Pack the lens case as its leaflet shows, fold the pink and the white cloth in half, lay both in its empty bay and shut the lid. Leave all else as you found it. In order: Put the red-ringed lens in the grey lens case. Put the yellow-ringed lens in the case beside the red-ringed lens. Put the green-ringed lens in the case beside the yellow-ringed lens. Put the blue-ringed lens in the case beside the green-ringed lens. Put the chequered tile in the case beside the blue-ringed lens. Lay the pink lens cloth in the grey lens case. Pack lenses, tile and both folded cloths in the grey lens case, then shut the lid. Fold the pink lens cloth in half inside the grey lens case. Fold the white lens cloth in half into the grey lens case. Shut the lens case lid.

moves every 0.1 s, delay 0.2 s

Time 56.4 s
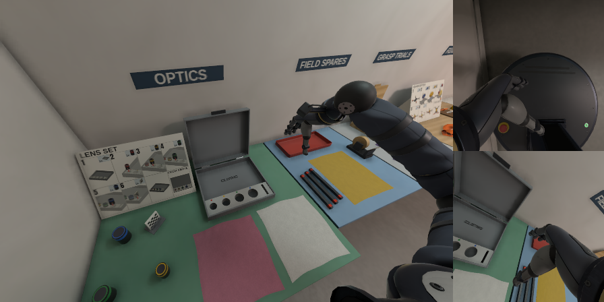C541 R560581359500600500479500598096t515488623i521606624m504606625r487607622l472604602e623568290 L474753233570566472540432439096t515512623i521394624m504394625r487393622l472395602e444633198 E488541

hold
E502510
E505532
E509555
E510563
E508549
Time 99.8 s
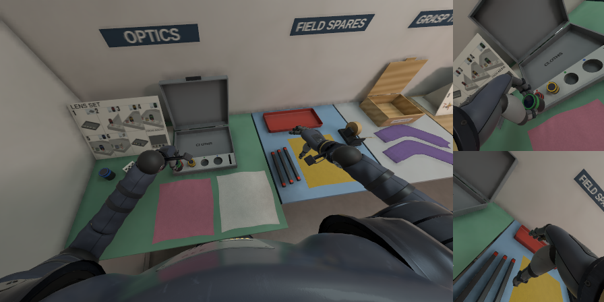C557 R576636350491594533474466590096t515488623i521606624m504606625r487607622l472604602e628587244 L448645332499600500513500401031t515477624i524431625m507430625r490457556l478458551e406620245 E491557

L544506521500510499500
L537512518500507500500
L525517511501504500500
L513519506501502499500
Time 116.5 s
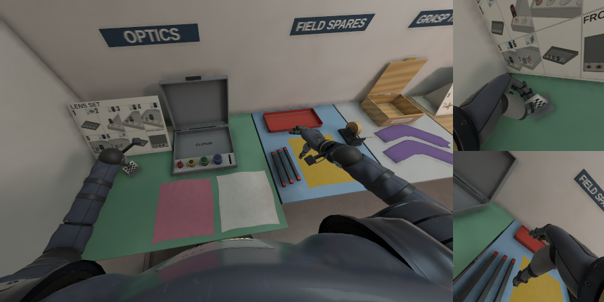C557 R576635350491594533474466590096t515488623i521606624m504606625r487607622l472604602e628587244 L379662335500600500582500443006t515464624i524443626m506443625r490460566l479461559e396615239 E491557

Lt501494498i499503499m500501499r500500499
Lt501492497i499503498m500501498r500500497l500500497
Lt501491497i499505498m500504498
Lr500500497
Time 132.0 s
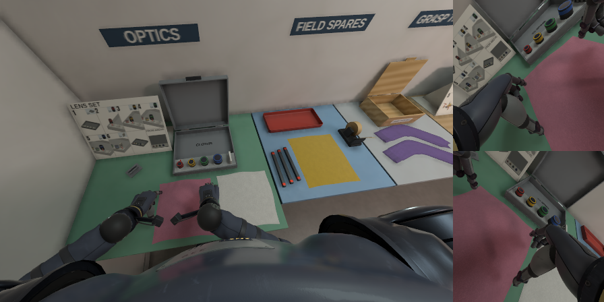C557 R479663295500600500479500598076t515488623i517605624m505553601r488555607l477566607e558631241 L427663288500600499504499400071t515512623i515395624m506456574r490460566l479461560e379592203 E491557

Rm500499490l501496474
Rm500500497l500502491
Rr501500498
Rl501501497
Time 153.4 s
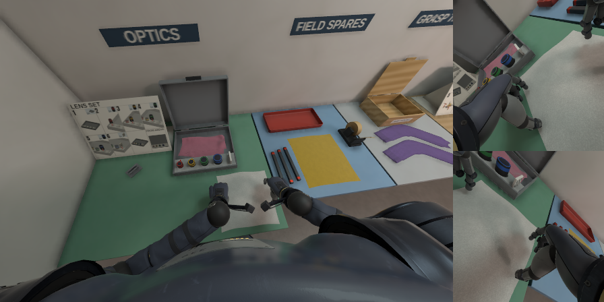C557 R547669306500600500479500598053t515500624i515593625m506543574r490540566l478539559e617602237 L496669300500600500504500400053t515500624i515407625m506456574r490460566l479461560e429630231 E491557

R500508499 L500508500
R500506500 L500506500
R500504500 L500504500
hold
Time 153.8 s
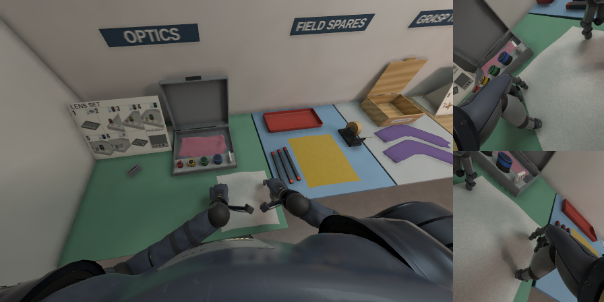C557 R547673306500600500479500598054t515500624i515593625m506543574r490540566l478539559e616603236 L496672300500600500504500400053t515500624i515407625m506456574r490460566l479461560e429630231 E491557

hold
Rt500509500i500490500 Lt500491500i500509500
R500503500t500513500i500486500 Lt500488500i500513500
Ri500486500 Lt500487500i500513500
Rt500501500i500486500 Lt501501500i501513500
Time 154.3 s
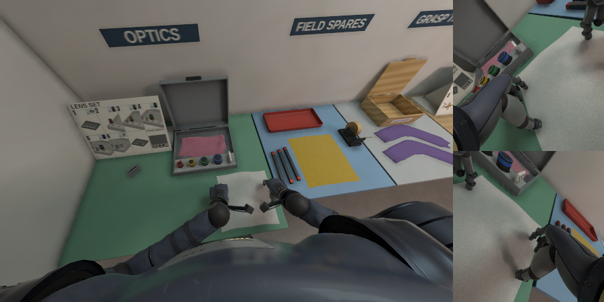C557 R547673306500600500479500598050t515502624i515590625m506543574r490540566l478539559e616603236 L496672300500600500504500400051t514499624i515409625m506456574r490460566l479461560e429630231 E491557

Ri500487500 Li501513500
Ri501487500 Li501513500
Rt501500500i501488500 Lt501491501i501506500
Rt501510501i501493500r500500499 Lt501473499i502520497m500500497r500500497l500500498
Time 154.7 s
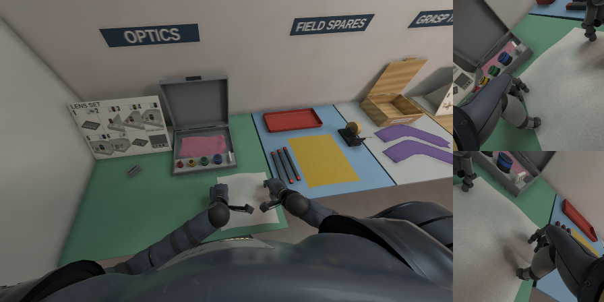C557 R547672307500600500479500598044t514502624i514579625m506543574r490540566l478539559e616603236 L496672300500600501504501400045t515498624i515420625m506456574r490460566l479461560e429630230 E491557

Rt502526499i503478496m500500498r500500497l501501498 Lt503459494i504534491
Rt503541494i505465489m500500497 Lt504456490i505535488m500500497r500500497l501500497
Rt504544489i505465486m500500497r500500497l501500497 Lt504459487i503524489m500500497r500500497
Rt504541487i503478489m500500497r500500497l500500498 Lt502480492i501513495m500500497l501499498
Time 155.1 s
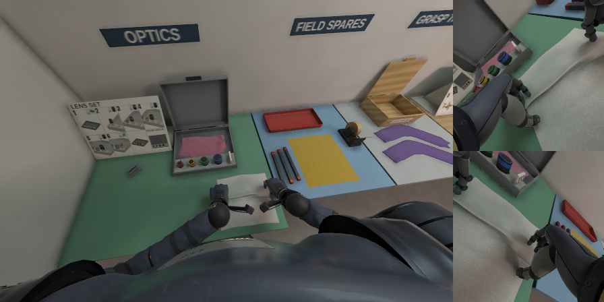C557 R547672306500600500479500598029t514510625i517564624m507543573r490540564l479539558e616603237 L496672300500600500504500400006t516473623i518447620m506456572r490460564l479461558e429630231 E491557

Rt502523491i502488496m500500497r500500497l500500498 Lt501489496i498507499m500500497r500500497l500500498
R500501501t502518494i501492499m500500497r500500497l500500498 Lt502493498i499504500m500500497l500500498
Rt501512497i500497501m500500497r500500497l501501498 L499500500t502496499i500501501m500500497r500500497l500500498
R501501501t501509498i500500502m500500497l500501498 L500499500t502499501i500499502m500500497l500499498
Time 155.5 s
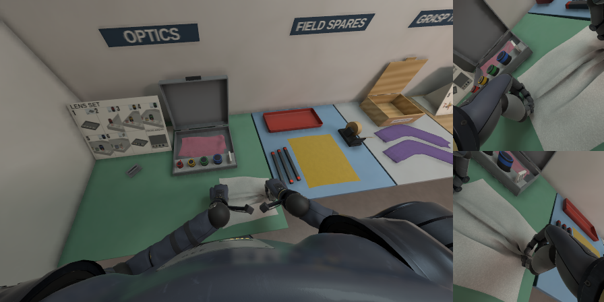C557 R547673306500600499479501598000t516532622i518546618m507543569r490540561l479540555e616603236 L496673300500600500504500400000t514462621i518453619m506456568r491460560l479460555e429630231 E491557

Rt500506499i499501503m500500497r500501497l500501498 Lt501501501i499497502m500500497r499499498l500499498
Rt500503500i499502502m500500497l500500498 Lt501501501i499497502m500499498
R501501500t500502500i499502501m500501498r499501499l500501498 L500500500t501502501i499497502m500499500r500498500l500499499
R500500500t500501500i500501501m500501500r499502500l500501500 L500499500t500503501i499496502m500500502r500499501l500500501
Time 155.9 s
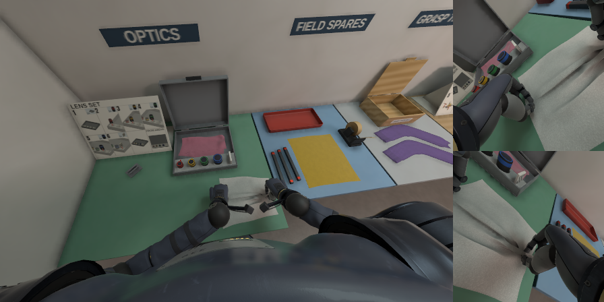C557 R547673306500600500479500598000t515533623i517550623m507544564r491541557l479541552e616603236 L496673300500600500504500400000t515464622i517450622m506456564r490459557l479459552e429630230 E491557

Rt500499501i500502502m500500502r499501502l500500502 Li499496502m500501503r500500502l500501502
R500500500t500498501m500500504r500500503l500499503 Lt500502501m500501504r500501503l501501503
Rm500499504r500499503l501499503 Lt500502501i499497502m500500504r500501503l501501503
Rm500500504r500499503l501499503 Lm500500503r500500503
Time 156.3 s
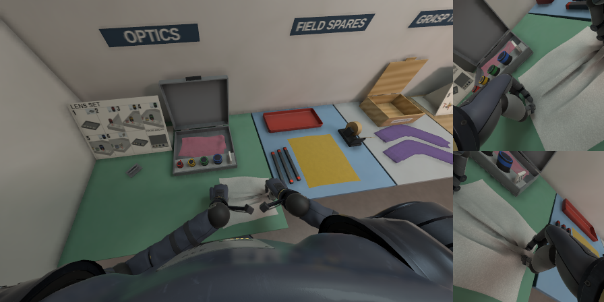C557 R547672306500600500479500598000t515533623i517552625m507544566r490541559l478541553e616603236 L496672299500600500504500400000t515466623i517448624m507456567r490459560l479460554e429630230 E491557

R500500500r500500503 Lm500500503l500500502
Rm500500503l500499502 Lt500499500r500500502
Rr500500502 Lm500500502l500500501
Rl500500501 Ll500500501
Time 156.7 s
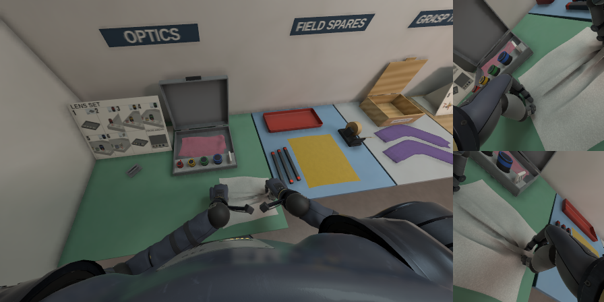C557 R547672306500600500479500598000t515533624i517552625m507544571r490541563l479539557e616603236 L496672299500600500504500400000t515467624i517449624m507456571r490459563l479460557e429630230 E491557

Rt500495502i499505502m500500501 Lt500504501i499493502r500500501
Rt499479503i497525504m500500502r500500501l500500501 Lt500521503i498474504m500500501r500500502l500500501
Rt500462501i498545501r500500502l500500502 Lt500536501i498453501m500500502l500500501
Rt500461498i499544498m499500502 Lt501538499i498452498l500500501
Rt501469494i501542492 Lt501533494i501459493
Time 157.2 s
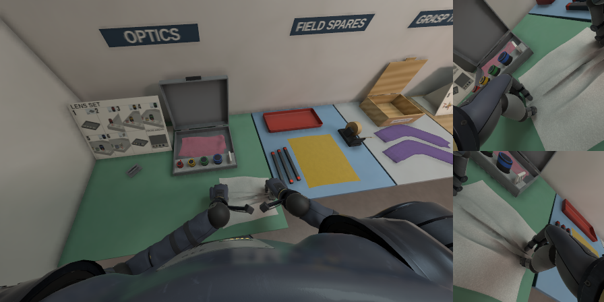C557 R547672306500600500479500598043t515505627i515581629m507544573r490541565l478539559e616603237 L496672300500600500504500400041t515493627i515417628m507457573r490459565l478460558e429630231 E491557

Rt500485496i501527491m500500501 Lt501523493i502476492
Lt500514495i501496499l501501501
Rt500501501i500499501 Lt499499500i499505502
Rt500503501i500491504 Lt499493503
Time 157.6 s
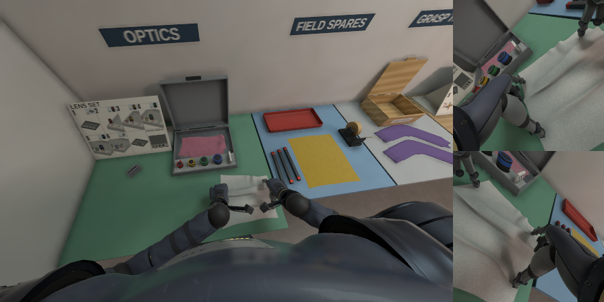C557 R547672306500600500479500598081t515484622i516616619m506544574r490541566l478539560e616603236 L496672299500600500504500400083t516521620i516388621m506456574r490459565l479461559e429630230 E491557

L500499500i500504501
Rt500502501 Lt500496502
Ri500498501
hold
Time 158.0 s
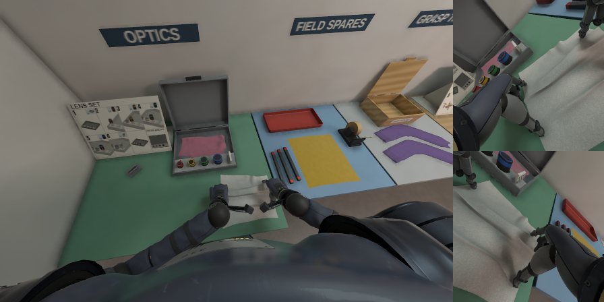C557 R547672306500600500479500598073t515487623i516607623m506544574r490541566l478539560e616603236 L496672299500600500504500400070t515513623i515398625m506456574r490459566l479461560e429630230 E491557

hold
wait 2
R500499500 L500499500
R500497500 L500498500
R500494500 L500494500
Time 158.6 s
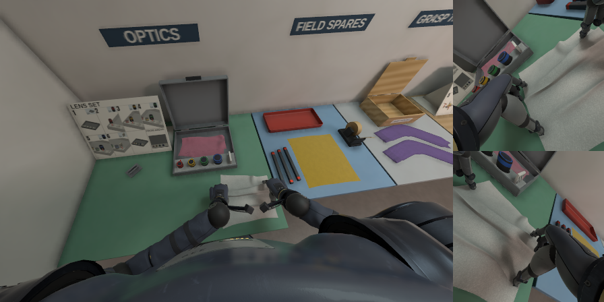C557 R547672306500600500479500598072t515487623i516605624m506544574r490541566l478539560e616603236 L496672300500600500504500400070t515512623i516399625m506456574r490459566l479461560e429630230 E491557

R500490500 L500489500
R500486500 L500485500
R500483500 L500484500e499499506
R500483500 L500483500e500499506
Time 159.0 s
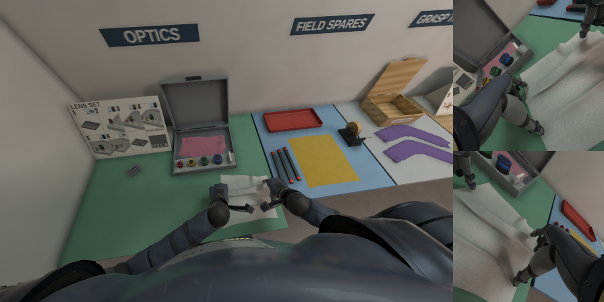C557 R547669306500600500479500598072t515487623i516605624m506544574r490541566l478539560e617601237 L496669300500600500504500400070t515512623i516399625m506456574r490459566l479461560e429630231 E491557

R500484500 L500484500
R500486500 L500486500
R500490500 L500490500
R500494500 L500495500
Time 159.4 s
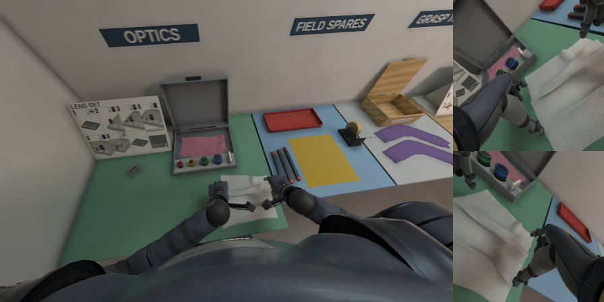C557 R547661306500600500479500598072t515487623i516605624m506544574r490541566l478539560e619599238 L496661300500600500504500400070t515512623i516399625m506456574r490459566l479461560e430630232 E491557

L500498500
hold
hold
hold
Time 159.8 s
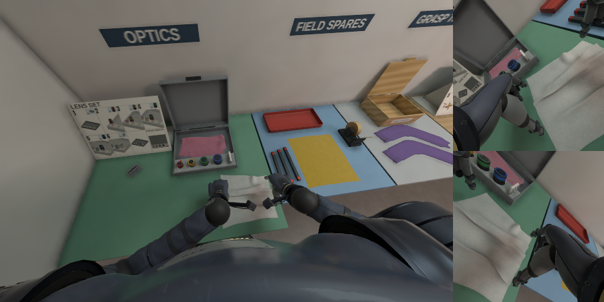C557 R547660306500600500479500598072t515487623i516605624m506544574r490541566l478539560e620599238 L496660300500600500504500400070t515512623i516399625m506456574r490459566l479461560e430630233 E491557

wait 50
R500502502499500500500 L499501504499500500500
R501503504 L498503509498500500500
R501506507498500499500 L497506517497500500500
R502509510497500499500 L497509523497500500500
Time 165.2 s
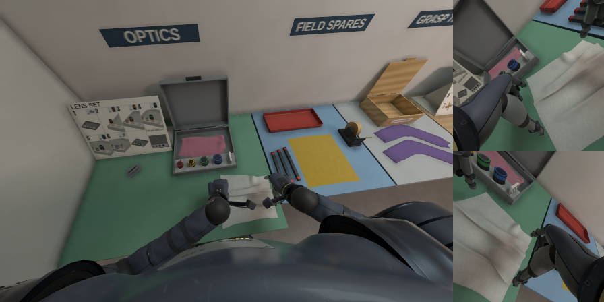C557 R548661307500600499479501598072t515487623i516605624m506544574r490541566l478539560e620599239 L496661301500600499504499400070t515512623i516399625m506456574r490459566l479461560e430630234 E491557

R502513510496500499500 L497512523497500500500
R501515509497500500500 L497515520497500500500
R501516505498500500500 L498517512
R501516502 L499516506
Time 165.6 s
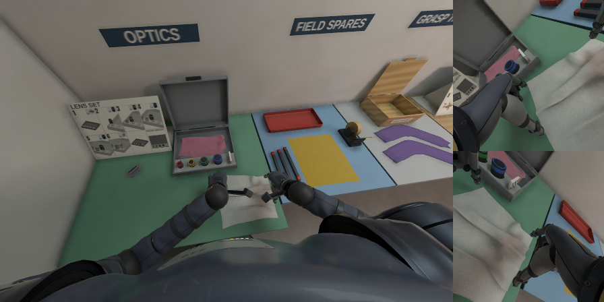C557 R548667311501600494479506598072t515487623i516605624m506544574r490541566l478539560e618602243 L494667311500600493504493400070t515512623i516399625m506456574r490459566l479461560e432629239 E491557

R500514500 L500514501
R499511500 L500511500e497500501
R500508500 L500508499
R500505500 L499505500
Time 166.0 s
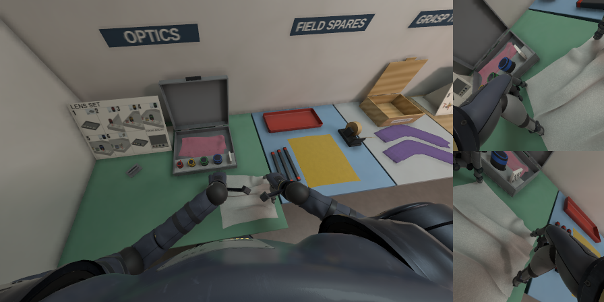C557 R548672311501600493479507597072t515487623i516605624m506544574r490541566l478539560e616604243 L494672312500600493504493400070t515512623i516399625m506456574r490459566l479461560e431629240 E491557

R501504500i500501500 Li500495498
Li500494498
L499503500498500500500i500493498
L499503501
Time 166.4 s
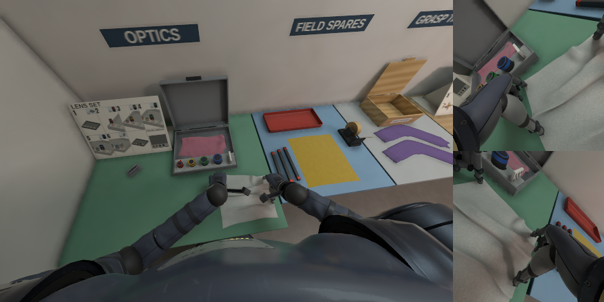C557 R548672312501600495479506598072t515488623i515605624m506544574r490541566l478539560e616604243 L494672312500600495504495400070t515512623i515398625m506456574r490459566l479461560e431629241 E491557

Li500494498
L499503502499500500500
Ri500502499 Li500495498
hold
hold
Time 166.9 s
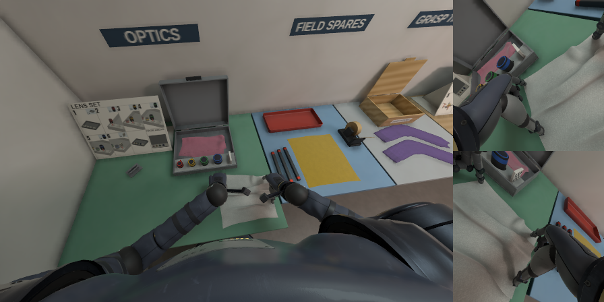C557 R548672312501600495479505598071t515488623i515604624m506544574r490541566l478539560e616604243 L494672312501600494504494400072t515512623i515394624m506456574r490459566l479461560e431629241 E491557

R501503502 Li501496498
R501503504 L499503502
R500503507i500504499 L499503504
R500503510i500506498e498503511 L499502505
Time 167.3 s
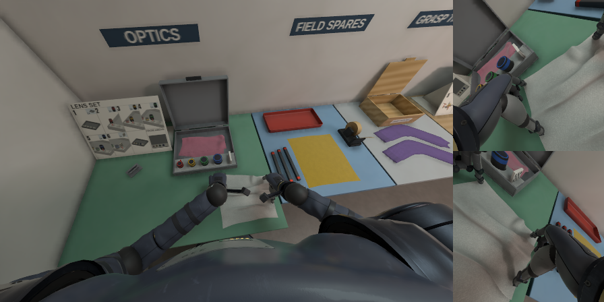C557 R548672312501600495479505598070t515488623i515602625m506544574r490541566l478539560e616604243 L494672312501600494504494400071t515512623i515395624m506456574r490459566l479461560e431629241 E491557

R500504513e498503513 L499503506i501494498
R500504515i501510497 L499503507i501493497
R499504515i501510496 L498503507i501491497
R499504515i501509496 L498503507
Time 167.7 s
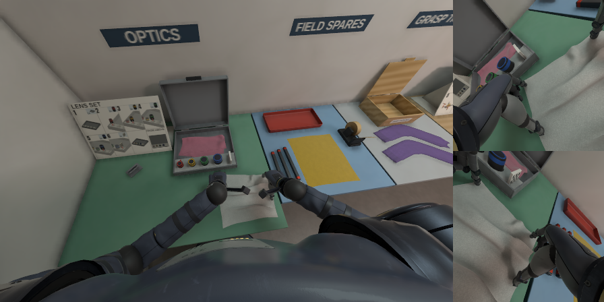C557 R548672317501600495479505598070t515488623i515603625m506544574r490541566l478539560e615605247 L494672314501600494504494400071t515512623i515396624m506456574r490459566l479461560e431629242 E491557

R499503514 L499503507
R499503513i500509496 L499503506
R500503510 L499502505i500495498
R501504507i500510496 L499502504
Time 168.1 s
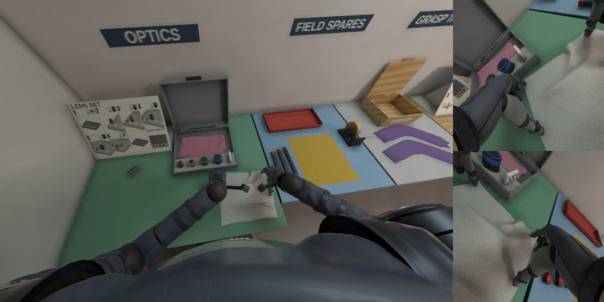C557 R547672322501600495479506598071t515488623i516604624m506544574r490541566l478539560e613607250 L494672316501600494504494400072t515512623i516393623m506456574r490459566l479461560e431629243 E491557

R501503504
Li500499499
hold
Ri500502499 Li499500500
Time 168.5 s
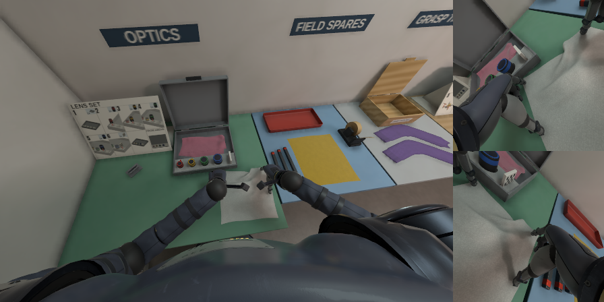C557 R547673323501600494479506598075t515488623i515611622m506544574r490541566l478539560e613607251 L494672316501600494504494400074t515512623i515391622m506456574r490459566l479461560e431629243 E491557

Ri500501500 Li500501501
Ri500499500 Li500502501
Ri500498501
Ri500498501 Li500502501
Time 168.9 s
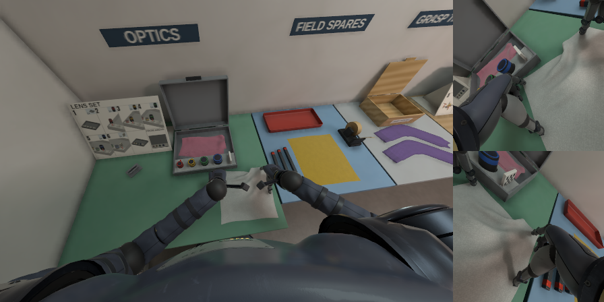C557 R547673323501600494479506598074t515487623i515610622m506544574r490541566l478539560e613608251 L494672316501600494504494400073t515512623i515392623m506456574r490459566l479461560e431629243 E491557

L499502500i500502501
Ri500498501 Li500503501
Ri499497501
R501500498i499496501 L499500498
R501496496i499495502 L500496496i500503501
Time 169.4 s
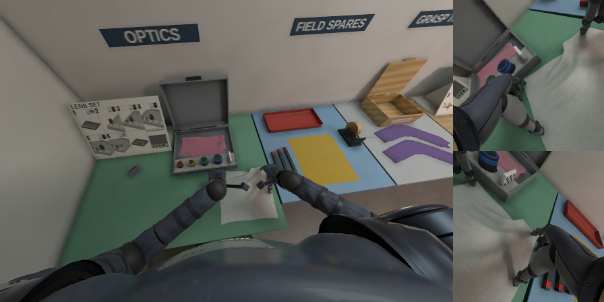C557 R547673323501600494479506598074t515488623i516609622m506544574r490541566l478539560e613608251 L494672316501600494504494400073t515512623i515392623m506456574r490459566l479461560e431629243 E491557

R501491494 L500491494i500503501
R500487492i500497501 L501487492
R499485491i501500500 L501485491i500499500
R500486491 L501486492
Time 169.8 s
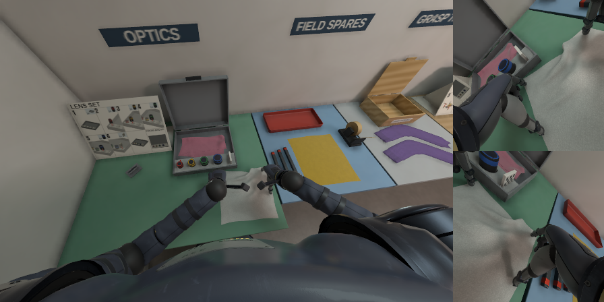C557 R547670321501600494479507598072t515488623i515605624m506544574r490541566l478539560e614606250 L494670314500600493504493400071t515512623i515395624m506456574r490459566l479461560e431629242 E491557

R500489494 L501489494
R500493496i500501500 L501493496
hold
hold
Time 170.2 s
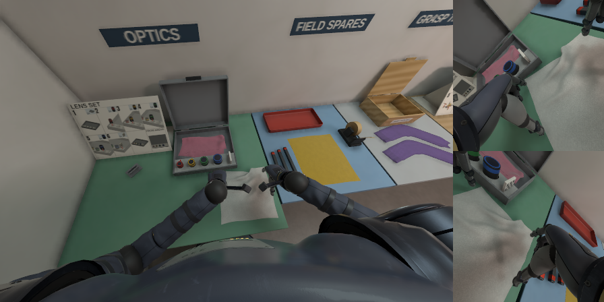C557 R547664318501600493479507598072t515488623i515606624m506544574r490541566l478539560e616604249 L494664311500600493504493400072t515512623i515394624m506456574r490459566l479461560e431629241 E491557

L500500500t500497501i500501500
L500496500t500490502i500505502
L500490501t500491501
L500482502t500494500i500509501
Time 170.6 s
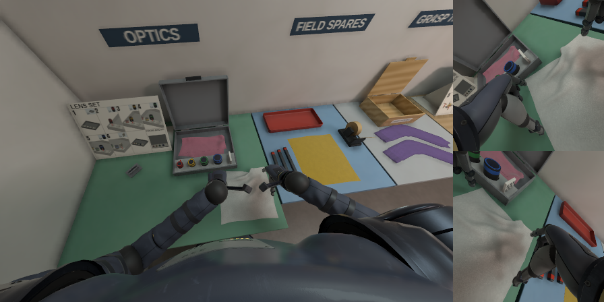C557 R547664317501600493479507597072t515488623i515606624m506544574r490541566l478539560e616604249 L494663311500600493504493400064t515506624i515397625m506456574r490459566l479461560e432629241 E491557

L499476503t500496500i500506501
L499474507500501500500t500495500i500504500e502498514
L500476513501502500500t500494500i500504500e502496518
L500482521502504500500t500495500e501495521
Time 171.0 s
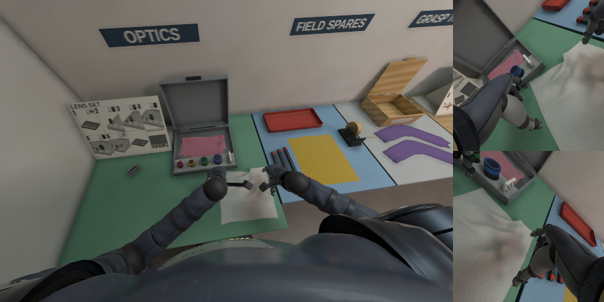C557 R547664318501600493479507597072t515488623i515606624m506544574r490541566l478539560e616604249 L494654312501600493503493400055t515500624i516404626m506456574r490459566l479461560e433629244 E491557

L500488528502505500500t500495500i500503500
L500492532503506500500t499495500i499503500
L500493535504506500500t500495500i500503500
L499495535503505500500t500495500i500503500
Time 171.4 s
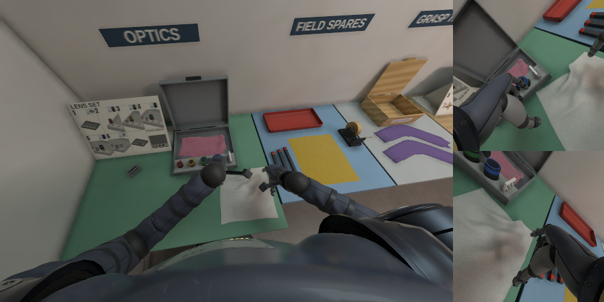C557 R547664317501600493479507597072t515488623i515606624m506544574r490541566l478539560e616604249 L494648325500600497495497400044t515493624i515410626m506456574r490459566l479461560e433627253 E491557

L498496535502504499500t500496500i500503500
L497497535t500496500i500503500
L496499536501501500500t500496500i500503500
L497500536i500503500
